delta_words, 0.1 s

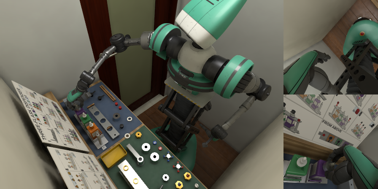R -385 846 636, 0 100 0, -94 0 -34, 22, tips 14 29 124, 24 67 125, 5 65 125, -10 41 57, -22 41 52. L 411 1012 568, -25 56 79, -64 -71 30, 96, tips 15 12 123, 21 -106 124, 4 -106 125, -13 -107 122, -28 -104 102. Base. Camera 1846, 0 76 66, 100 0 0

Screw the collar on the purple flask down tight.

R left 1 tipaway 1 cw 14 close 14t505534485i497481494m500483492r500500499l500501498 L right 0 B500500500
